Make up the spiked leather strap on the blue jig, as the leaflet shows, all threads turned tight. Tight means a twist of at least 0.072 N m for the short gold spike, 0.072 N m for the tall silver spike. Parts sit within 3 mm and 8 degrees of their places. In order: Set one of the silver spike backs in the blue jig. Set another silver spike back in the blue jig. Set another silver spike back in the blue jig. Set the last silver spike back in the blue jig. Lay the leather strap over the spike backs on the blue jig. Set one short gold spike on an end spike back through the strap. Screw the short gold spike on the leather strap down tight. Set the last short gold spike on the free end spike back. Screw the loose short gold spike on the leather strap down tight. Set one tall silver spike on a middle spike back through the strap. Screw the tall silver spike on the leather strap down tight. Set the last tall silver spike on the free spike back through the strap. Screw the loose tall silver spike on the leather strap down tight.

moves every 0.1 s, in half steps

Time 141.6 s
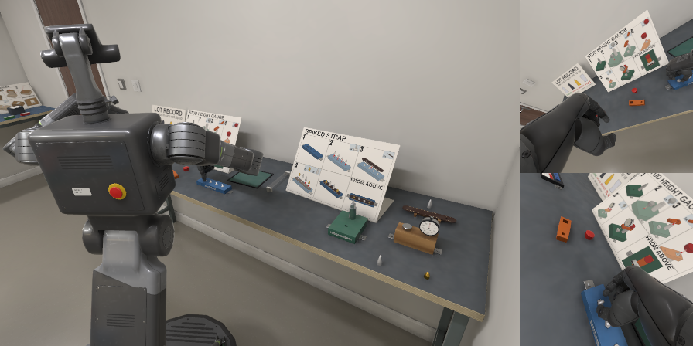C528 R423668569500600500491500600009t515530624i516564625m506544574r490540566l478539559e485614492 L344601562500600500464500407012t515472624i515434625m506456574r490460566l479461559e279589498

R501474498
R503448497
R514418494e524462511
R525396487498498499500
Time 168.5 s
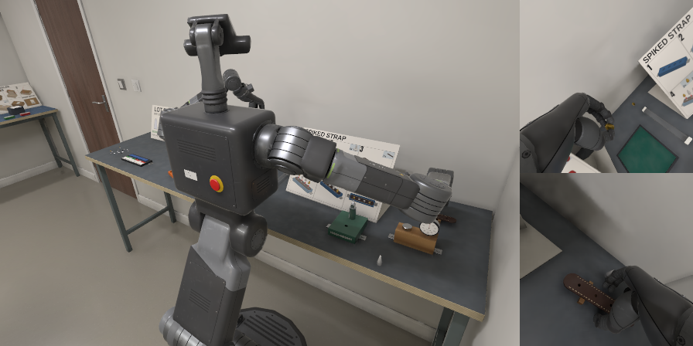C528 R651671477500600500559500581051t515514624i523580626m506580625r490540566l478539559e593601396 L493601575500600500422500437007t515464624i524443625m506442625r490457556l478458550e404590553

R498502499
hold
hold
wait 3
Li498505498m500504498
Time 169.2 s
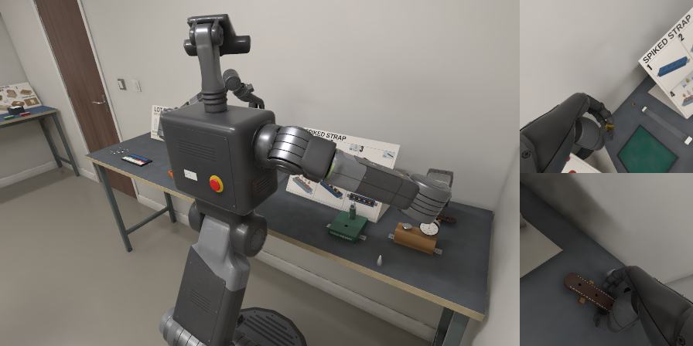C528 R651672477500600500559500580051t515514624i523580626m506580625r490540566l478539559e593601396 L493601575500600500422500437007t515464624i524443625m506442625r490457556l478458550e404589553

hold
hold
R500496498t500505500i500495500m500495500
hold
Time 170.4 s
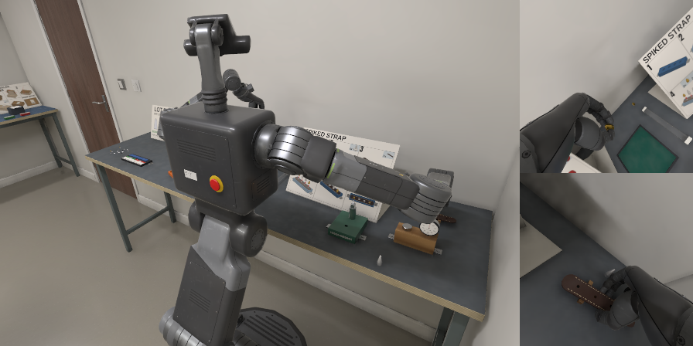C528 R651671477500600500559500580030t515522625i524566626m506566626r490540566l478539559e593601396 L493601575500600500422500437007t515465624i523443625m506443625r490457556l478458550e404589553

Rt501509498i500495498m500498498r500500498l501500499
R500486500t501512498r500500497l501500497
R498466500500498500500t501510498m500497499r500500497
R498436500500496500500i499495499r500500497l501500497
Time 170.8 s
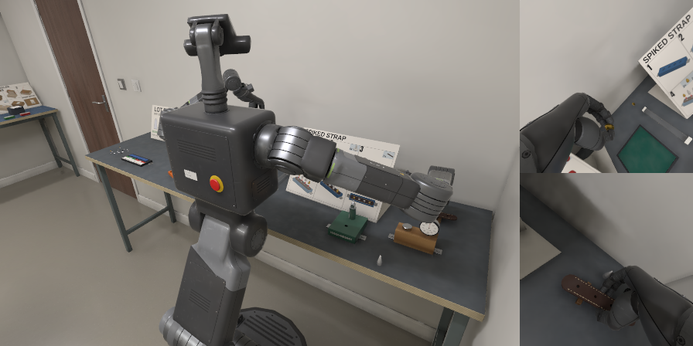C528 R651668477500600500559500581028t515524624i524566626m506567625r490540563l479539556e593600396 L493601575500600500422500437007t515465624i523443625m506443625r490457556l478458550e404590553

R498408499500494500500i499494499r500500497
R498390499500494500500r500500497l500500498
R498384499500494500500
R498384500500494500500r500500497l500500498
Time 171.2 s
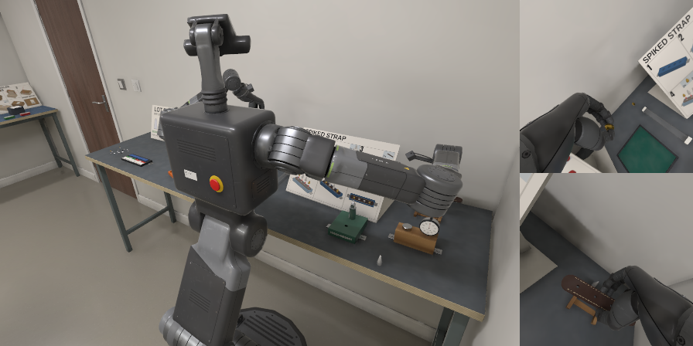C528 R651647477500600500556500583028t515524624i524566626m506567625r490540560l479540554e595593392 L493601575500600500422500437007t515465624i523443625m506443625r490457556l478458550e404589553

R498384500500492500500
R498386500500492500500r500501497l500501498e508462498
R496384501500492500500
R490384502500494500500
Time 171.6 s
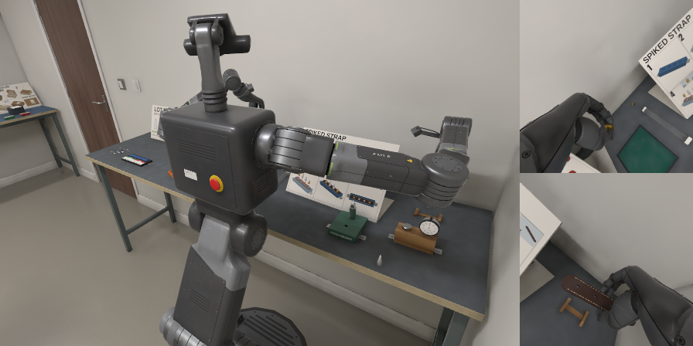C528 R651626477501600500551500586028t515524624i524566626m506567625r490541557l479540552e596586391 L493601575500600500422500437007t515465624i523443625m506443625r490457556l478458550e404589553

R479386507500494500500r499501499l500501499
R462394513500492500500
R444406523498492500500
R425426532498492500500r500502499
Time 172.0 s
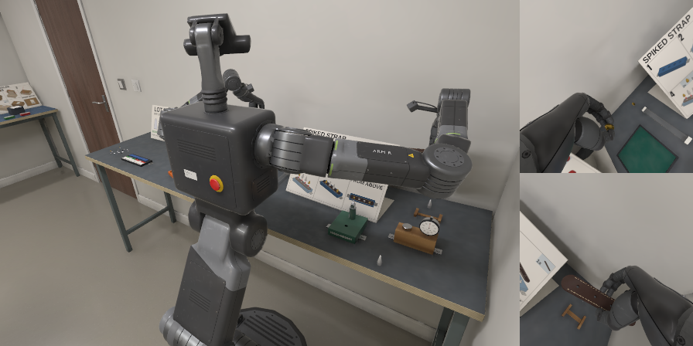C528 R643606480501600500547500588028t515524624i524566626m506567625r490541556l478541551e597581392 L493601575500600500422500437007t515465624i523443625m506443625r490457556l478458550e404589553

R413448539500494500500
R403470543500494502500
R397484544500492502500
R394494545500492500500e504498516
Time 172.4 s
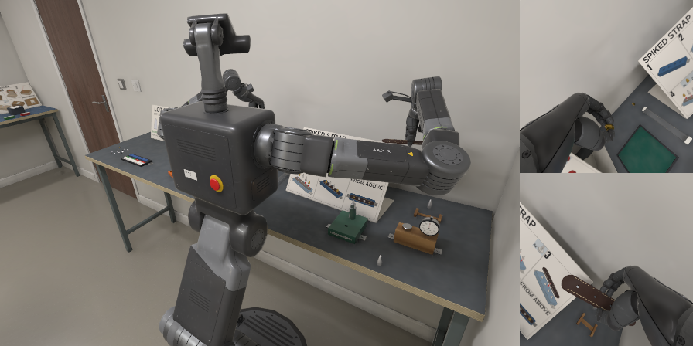C528 R625601488500600500543500590028t515524624i524566626m506567625r490543556l478541551e598581395 L492601575500600500422500437007t515465624i523443625m506443625r490457556l478458550e404589553

R394498545500492500500
R394498545500492500500
R395498545500492502500
R405496541500494502500
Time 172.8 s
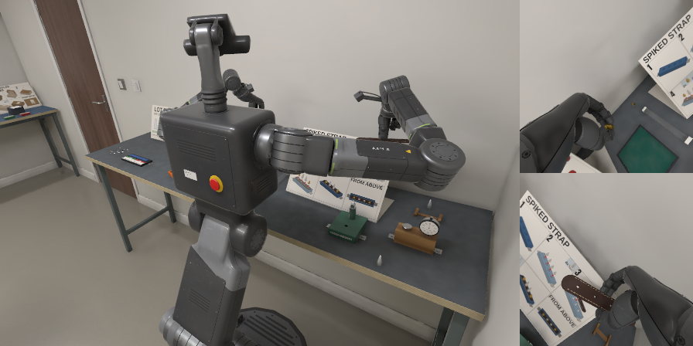C528 R605601497500600500539500592028t515524624i524566626m506567625r490543556l478541551e599581400 L492601575500600500422500437007t515465624i523443625m506443625r490457556l478458550e404589553

R418498536500494500500
R440498524500496500500
R460498515
R481498506
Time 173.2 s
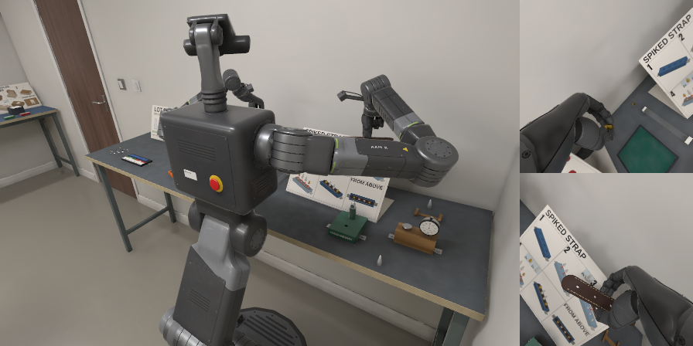C528 R594601501500600500537500593028t515524624i524566626m506567625r490543556l478541551e599582407 L492601575500600500422500437007t515465624i523443625m506443625r490457556l478458550e404589553

R492498500
hold
hold
Li500504499m500503499
hold
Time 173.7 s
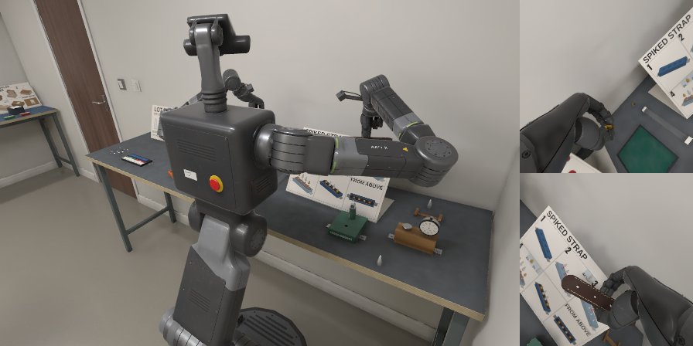C528 R593601501500600500537500593028t515524624i524566626m506567625r490543556l478541551e599583407 L492601575500600500422500437007t515464624i524443625m506443625r490457556l478458550e404589553

hold
hold
hold
R500500498
hold
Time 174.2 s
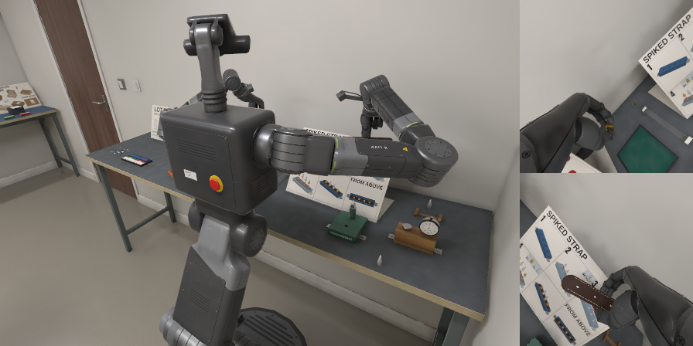C528 R593601501500600500536500593028t515524624i524566626m506567625r490543556l478541551e599583407 L492601575500600500422500437007t515464624i524443625m506442625r490457556l478458550e404589553

hold
Rt502509499
hold
B498504500
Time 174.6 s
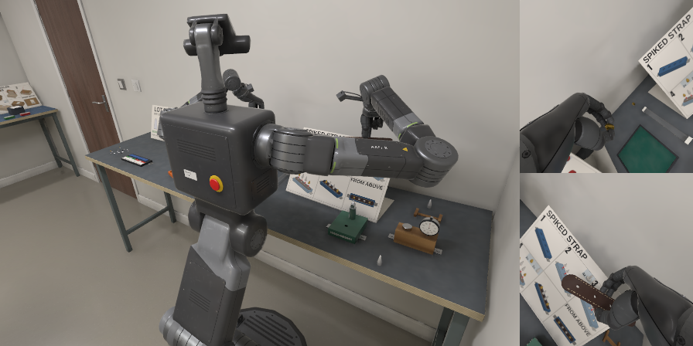C528 R594601501500600500536500593028t516523625i524566626m506567625r490543556l478541551e599583407 L492601575500600500422500437007t515464624i524443625m506442625r490457556l478458550e404589553

B495511500
B492518500
B489526500
B486533501
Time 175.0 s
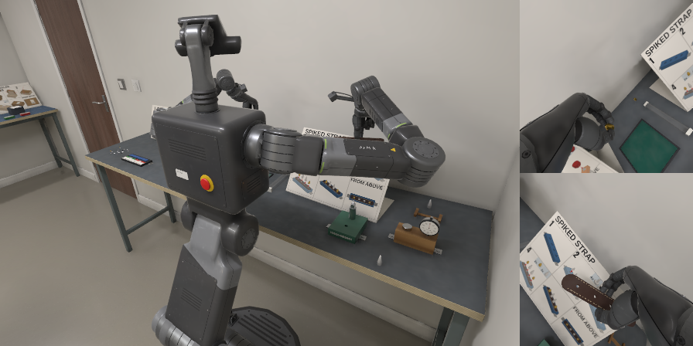C528 R585602503500600500537500593028t516523625i524566626m506567625r490543556l478541551e592583409 L483601577500600500422500437007t515464624i524443625m506442625r490457556l478458550e396589554

B482540501
B480546501
B478551500
R498496499 B476555500
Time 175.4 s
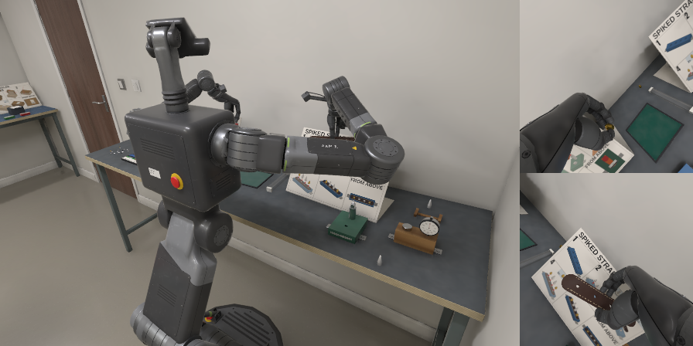C528 R563601509500600500536500593028t516523625i524566626m506567625r490543556l478541551e572583414 L461601582500600500422500437007t515464624i524443625m506442625r490457556l478458550e376589559

B473560501
B472563501
B472565501
B472565501
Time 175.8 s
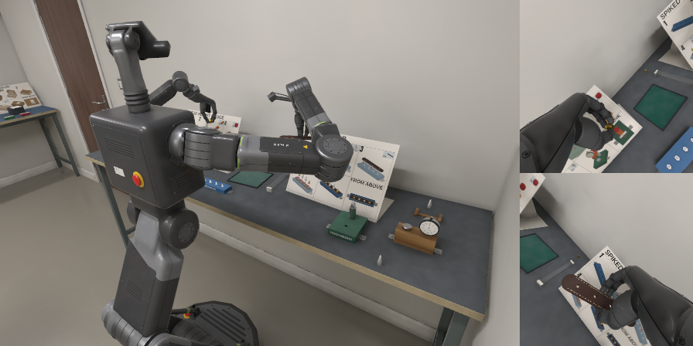C528 R533601515500600500536500593028t516523625i524566626m506567625r490543556l478541551e543583420 L432601588500600500423500437007t515464624i524443625m506442625r490457556l478458550e348589565

B471566501
B472565501
B472564501
B473562501
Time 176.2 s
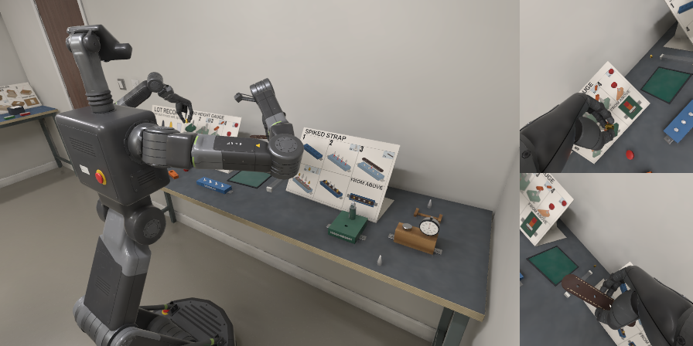C528 R504601523500600500536500593028t516523625i524566626m506567625r490543556l478541551e513583427 L402601595500600500423500436007t515464624i524443625m506442625r490457556l478458550e318589572

B475557500
B476554500
B478549501
B482543501
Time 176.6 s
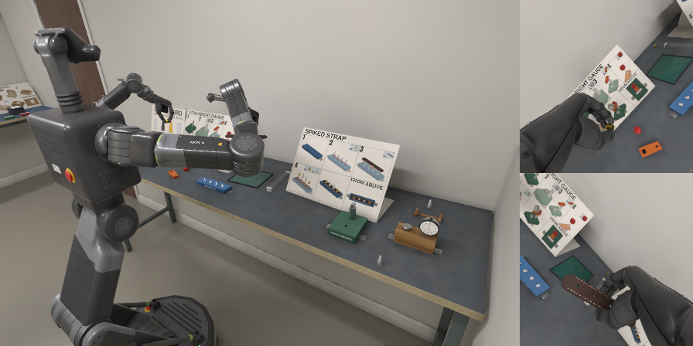C528 R479601528500600500535500593028t516523625i524566626m506567625r490543556l478541551e489583433 L377601601500600500423500436007t515464624i524443625m506442625r490457556l478458550e293589577

Rt500509498i499493498 B484537500
B487530500
Lt501492497i498505498m500504498 B490522501
B493515500
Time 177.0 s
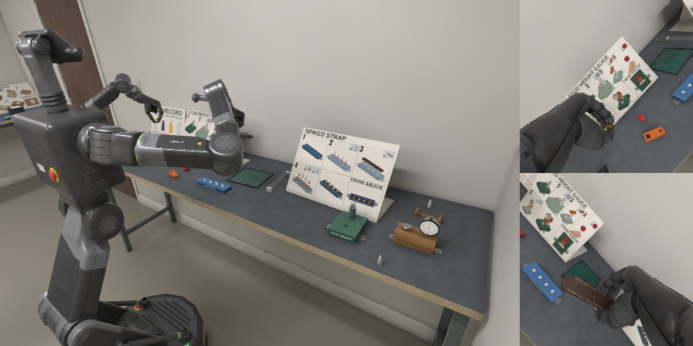C528 R467601531500600500535500594028t515523625i524565626m506567625r490543556l478541551e475583436 L365601603500600500423500436007t515464624i523443625m506443625r490457556l478458550e279589580

B497507500
hold
hold
hold
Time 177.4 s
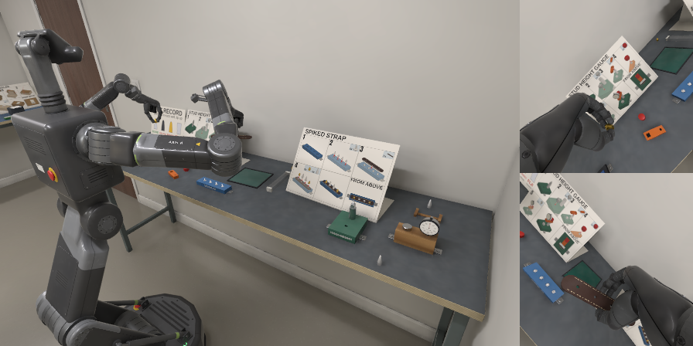C528 R467601531500600500536500593028t515523625i524565626m506567625r490543556l478541551e473583436 L365601603500600500423500436007t515465624i523443625m506443625r490457556l478458550e277589581

hold
hold
hold
hold
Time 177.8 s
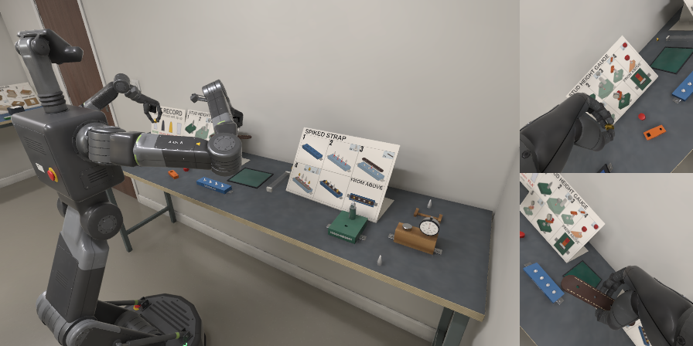C528 R466601531500600500535500593028t515523625i524565626m506567625r490543556l478541551e473583437 L364601603500600500423500436007t515465624i523443625m506443625r490457556l478458550e276589580

hold
R489514507500502500500
R477532517500506502500
R460554533498510502500
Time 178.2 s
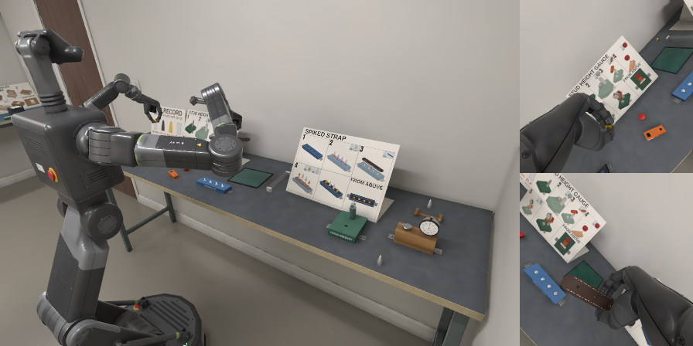C528 R464605533499600500538500593028t515523625i524565626m506567625r490543556l478541551e473584438 L364601603500600500423500436007t515465624i523443625m506443625r490457556l478458550e276589580

R448566544500512500500
R440574552500512500500
R438574553500514500500
R440576552500514500500
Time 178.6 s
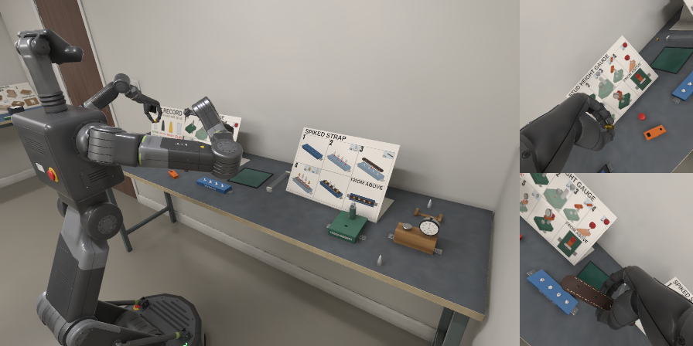C528 R452620543499600499546501589028t515523625i524565626m506567625r490543556l478541551e470591449 L364601604500600500423500436007t515465624i523443625m506443625r490457556l478458550e276589580

R441574550502514498500
R443578547502514498500
R444582545500514500500
R450588542500512500500e467544552
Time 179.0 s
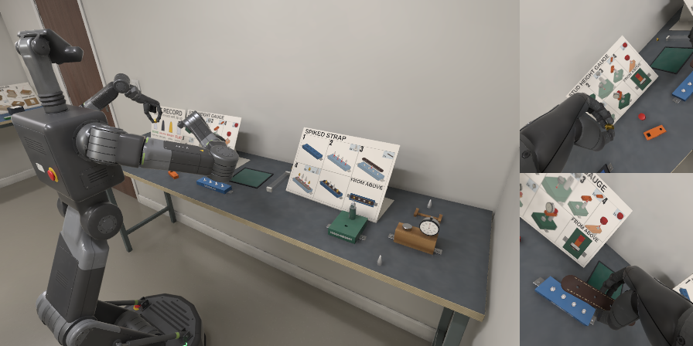C528 R441636553499600499554501584028t515523625i524565626m506567625r490543556l478541551e465601461 L364601604500600500423500436007t515465624i523443625m506443625r490457556l478458550e276589580

R457590538500512500500e467544544
R466596530502514500500t502510498m500498500e465546534
R474598522502514500500
R482588512502512500500
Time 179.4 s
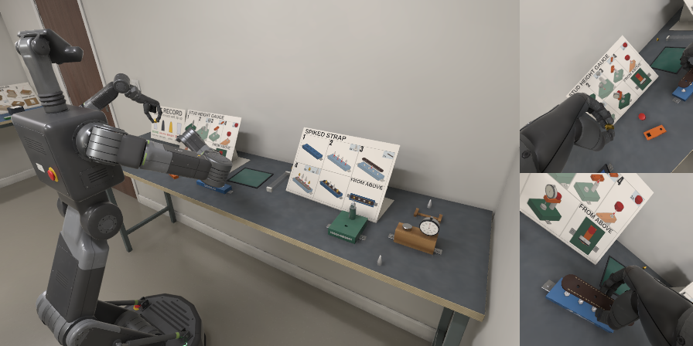C528 R435655559499600499561501579028t515523624i524566626m506567625r490543556l478541551e458610468 L364601604500600500423500436007t515465624i523443625m506443625r490457556l478458550e276589580

R491570504 Lt500492498i500504499
R498546498500504500500
R502528498
hold
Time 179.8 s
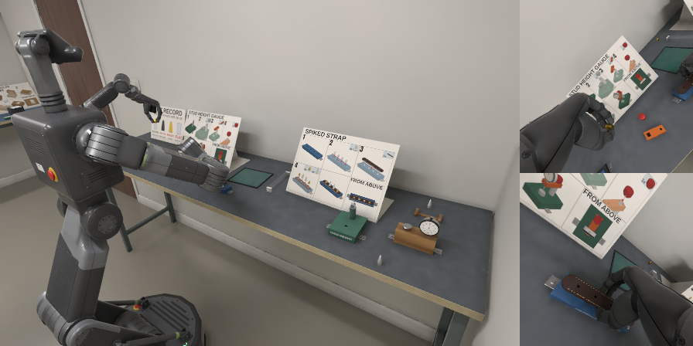C528 R434664559499600499563501577028t515523624i524566626m506567625r490543556l478541551e454615469 L364601604500600500423500436007t515465624i524443625m506443625r490457556l478458550e276589580

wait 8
R501498496
hold
hold
hold
R502506498502498500500
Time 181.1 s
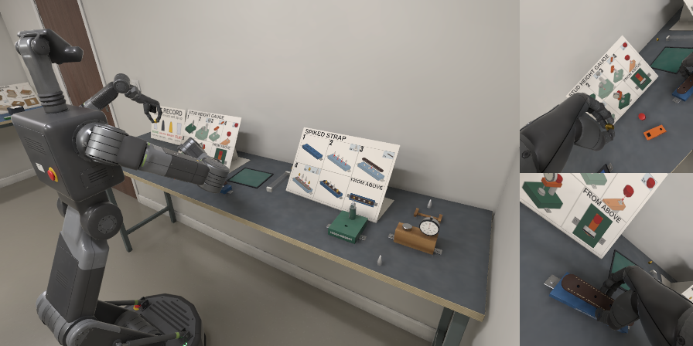C528 R434664559499600499563501578028t515523624i524566626m506567625r490543556l478541551e454615468 L364601604500600500423500436007t515465624i524443625m506443625r490457556l478458550e276589580

R502512500502496500500
R503512497
R502506498
R502504498500498500500
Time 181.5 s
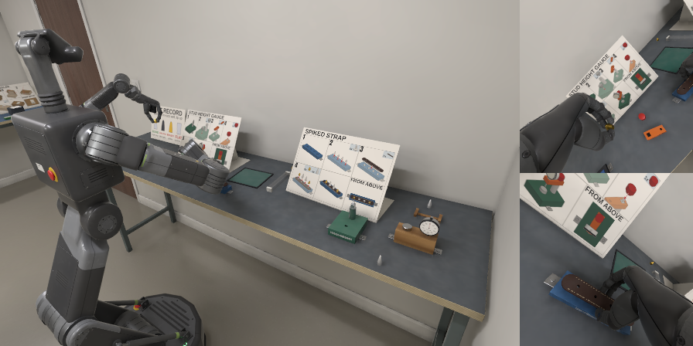C528 R435666559500600500562500579028t515523624i524566626m506567625r490543556l478541551e454616468 L364601604500600500423500436007t515465624i524443625m506443625r490457556l478458550e276589580

R500504498
R500506498
R499506496
R500504498
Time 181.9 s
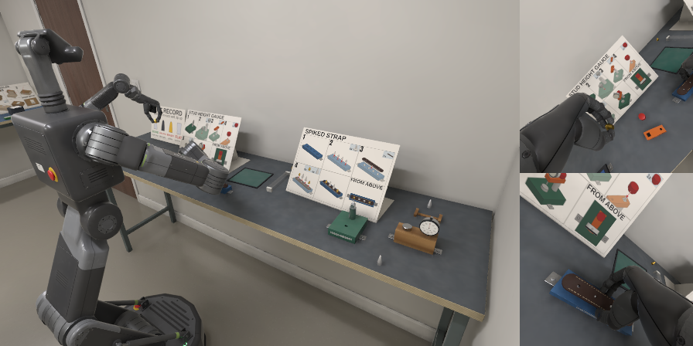C528 R435667559500600500561500579028t515523624i524566626m506567625r490543556l478541551e454616467 L364601604500600500423500436007t515465624i524443625m506443625r490457556l478458550e276589580

hold
hold
Rt502509498i499494498m500497498
hold
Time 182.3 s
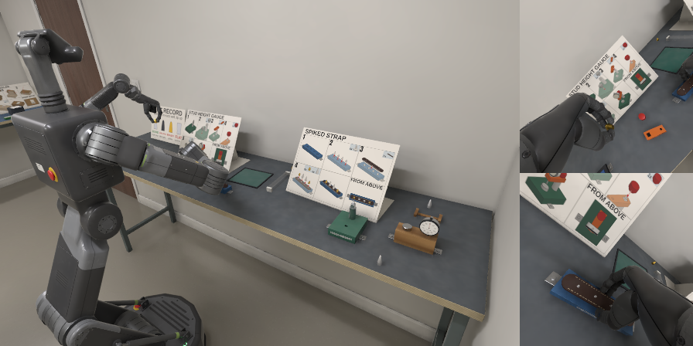C528 R435668559500600500561500579028t516523624i524566626m506567625r490543556l478541551e454616467 L364601604500600500423500436007t515465624i524443625m506443625r490457556l478458550e276589580

hold
hold
Li498505498m500503499
hold
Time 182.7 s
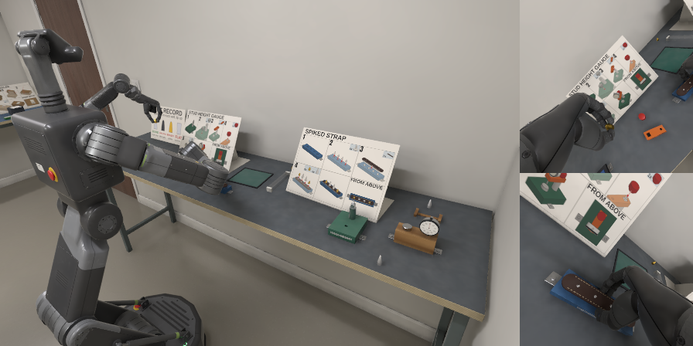C528 R435668559500600500561500579028t516523624i524566625m506567624r490543556l478541551e454616467 L364601604500600500423500436007t515465624i524443625m506443625r490457556l478458550e276589580

hold
Rt500505499i499497499m500499500
Rt500500501i500499500m500499500 Lt500494498i500504499
Rt500499500i500501500m500501500 Lt500495499i500503499r500501501l501501501
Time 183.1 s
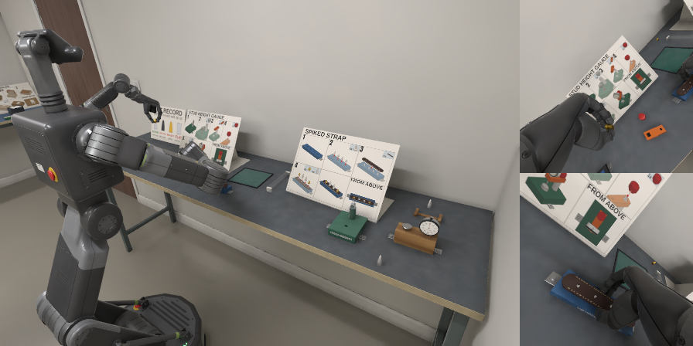C528 R435668559500600500561500579029t516522625i524566625m507567625r490543556l478541551e454616467 L364601604500600500423500436007t515465624i523443625m506443625r490457556l478458550e276589580

Rt500499500i500502500m500502500 Lr500501502l501501502
Rt500498499i500503500m500503500
Rt500497500i500503500m500503500 Lt500494498m500502499
Rt500496500i500507500m500505500r500498504l500500502
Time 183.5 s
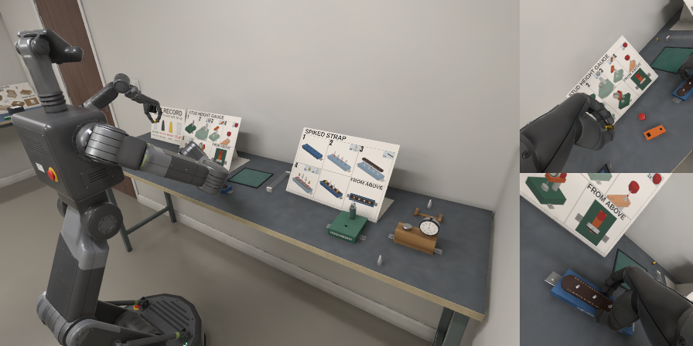C528 R435668559500600500561500579035t516520624i524569625m507570625r490543556l478541551e454616467 L364601604500600500423500436007t515465624i524443625m506443625r490458558l478459552e276589580

Rt500498500m500505500r500499504l500499503
Rt499499500r500498507l501498506 Li499504499m500503499
hold
Rr500500503l500500503
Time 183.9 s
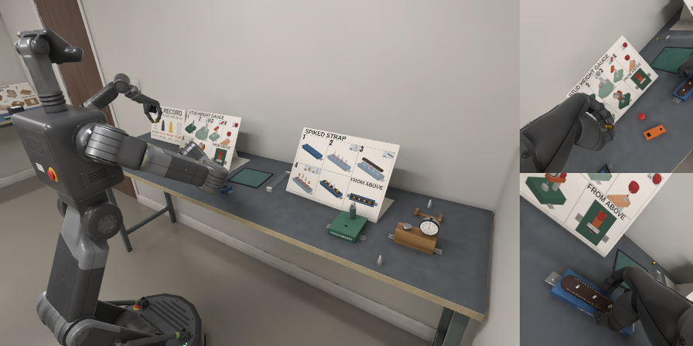C528 R435668559500600500561500579042t515518625i524575625m507575625r490541563l479539557e454616467 L364601604500600500423500436007t515465624i524443625m506443625r490458558l478459552e276589580

Rr500500502l500500502
Rr500500502l500500502
Rm500501501
Rr500500502
R501496496t500498500i500503500m500503500
R501478496
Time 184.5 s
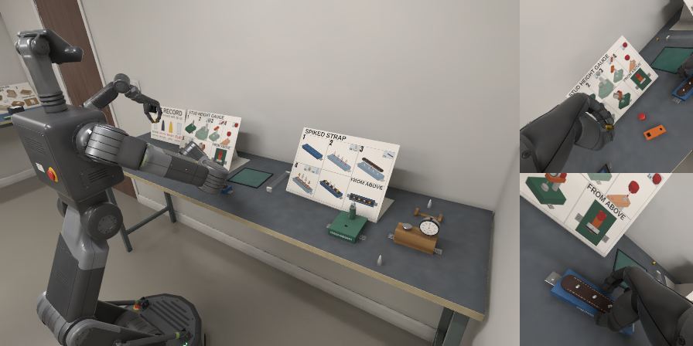C528 R435668559500600500561500579045t515517625i524577625m507577625r490541566l478539559e454616467 L364601604500600500423500436007t515465624i524443625m506443625r490458558l478459552e276589580

R501452496502498500500i500502500e515478503
R507420492502494500500e524462499
R513400485500490500500e533452491
R523392476500488500500e537448482
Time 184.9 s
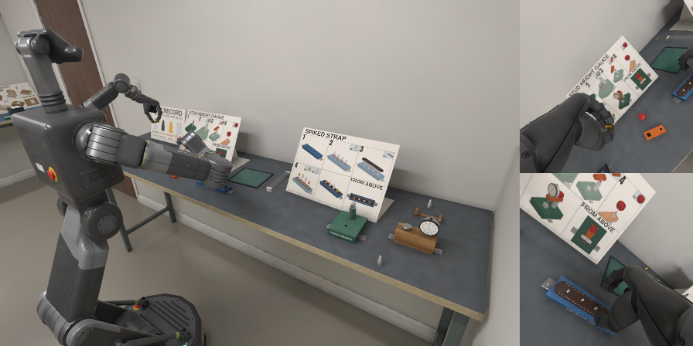C528 R436652558500600501558499582047t515516625i524578625m507578625r490541566l478540559e458610467 L364601604500600500423500436007t515465624i524443625m506443625r490458558l478459552e276589580

R531394466500486500500
R542396458500488500500
R545402453500488500500
R550406450500488500500
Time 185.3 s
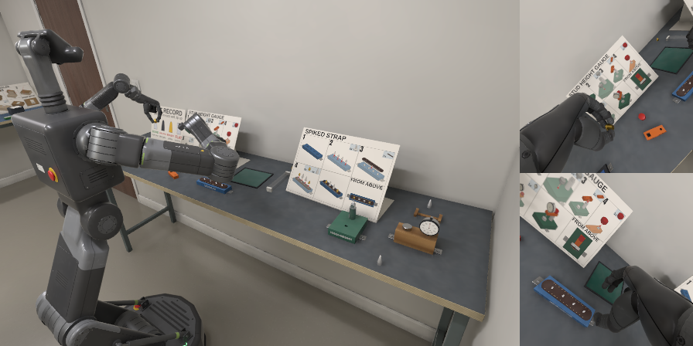C528 R444633550500600501550499586047t515516625i524578625m507578625r490541566l478540559e466600459 L364601604500600500423500436007t515465624i524443625m506443625r490458558l478459552e276590580

R554412447498486500500
R557416444498486500500
R559414444500486500500
R559414442500488500500e517446437
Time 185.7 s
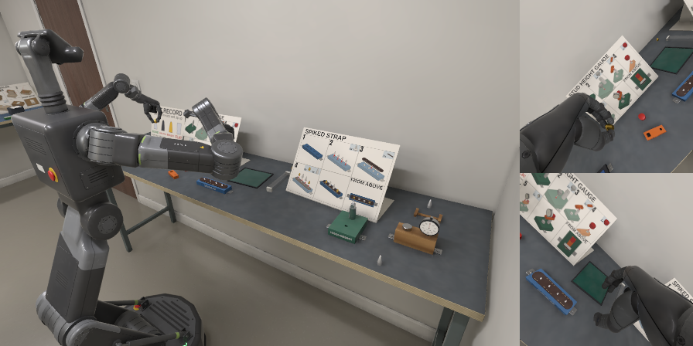C528 R456616540500600501542499591047t515516625i524578625m507578625r490541566l478540559e471591447 L364601604500600500423500436007t515465624i524443625m506443625r490458558l478459552e276590581

R555418445500488500500
R549426452500490500500
R537440463500492500500
R523458476500494500500
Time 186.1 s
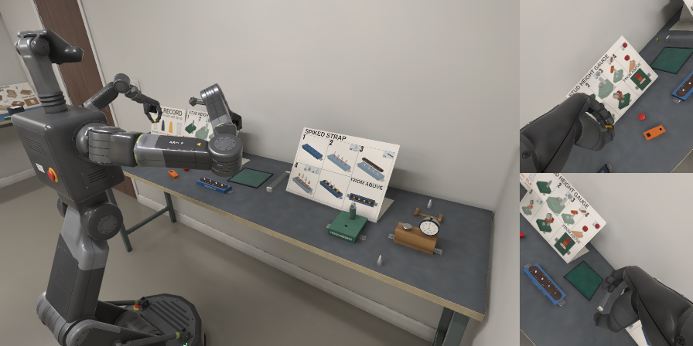C528 R465603532500600501537499593047t515516625i524578625m507578625r490541566l478540559e473583437 L364601603500600500423500436007t515465624i524443625m506443625r490458558l478459552e276589580

R513474487
R505488493
hold
hold
hold
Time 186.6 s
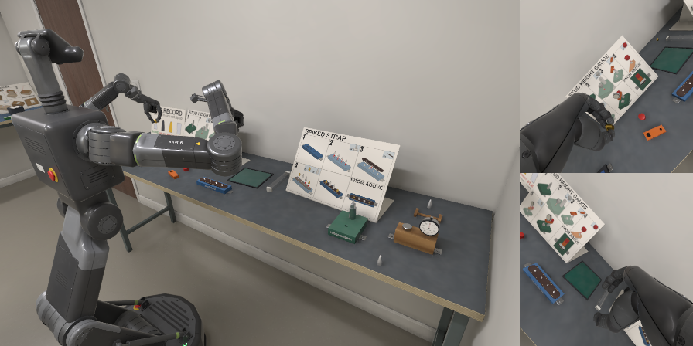C528 R466601531500600501536499593047t515516625i524578625m507578625r490541566l478540559e473582436 L364601603500600500423500436007t515465624i524443625m506443625r490458558l478459552e276589580

hold
hold
R496498499
hold
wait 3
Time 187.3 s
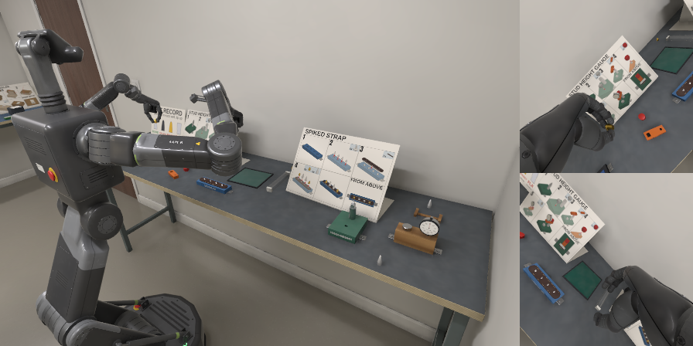C528 R466601531500600501536499593047t515516625i524578625m507578625r490541566l478540559e473582436 L364601603500600500423500436007t515465624i524443625m506443625r490458558l478459552e276589580

B506498500
B517493500
B530488499
B540484499
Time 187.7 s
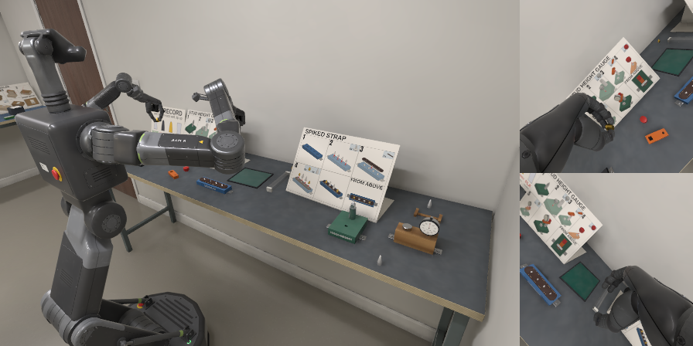C528 R470600533501600501536498593047t515516625i524578625m507578625r490541566l478540559e479582440 L368600606501600500423501436007t515465624i524443625m506443625r490458558l478459552e282590584

B548481499
B553479499
B555478499
R497496497 B554479499
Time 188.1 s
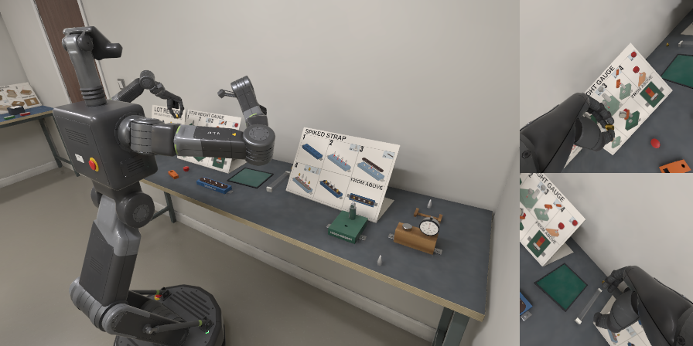C528 R492602547500600501536499593047t515516625i524578625m507578625r490541566l478540559e498582452 L391601620500600500423500437007t515465624i524443625m506443625r490458558l478459552e303589597

B551480499
B543483499
B534486500
B524491500
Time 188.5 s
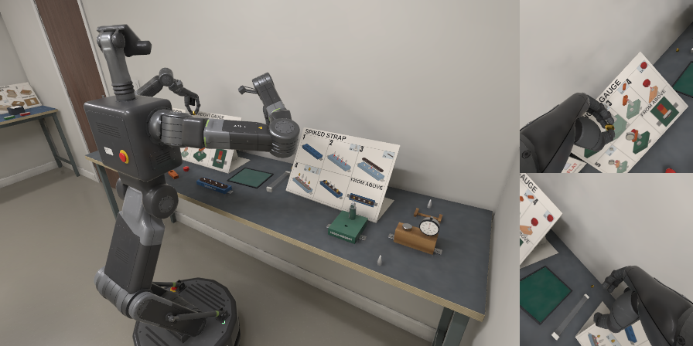C528 R510602558500600501536499593047t515516625i524578625m507578625r490541566l478540559e516582462 L409601631500600500423500437007t515465624i524443625m506443625r490458558l478459552e320589608

B511496500
hold
hold
hold
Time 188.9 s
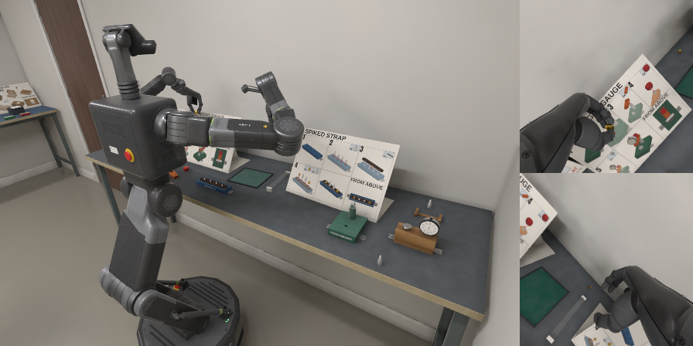C528 R511601558500600501536499593047t515516625i524578625m507578625r490541566l478540559e518582464 L410600632500600500423500437007t515465624i524443625m506443625r490458558l478459552e322589610

hold
hold
hold
hold
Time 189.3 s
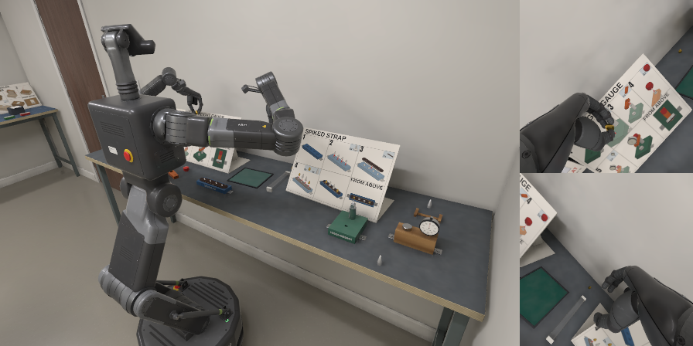C528 R512601559500600501536499593047t515516625i524578625m507578625r490541566l478540559e518582464 L411601633500600500423500437007t515465624i524443625m506443625r490458558l478459552e323589610

hold
hold
hold
L502512481
